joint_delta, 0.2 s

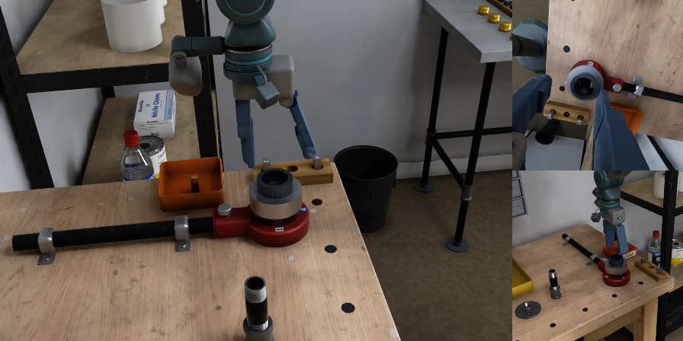R joints 16 42 82 0 55 92, 646 -176 138, 0 1 -100, 95 -31 0, 70. Torso joints 249. Camera 862 514 594, -25 -79 -55, -94 33 -5

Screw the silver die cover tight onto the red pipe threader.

R501431558500512499520
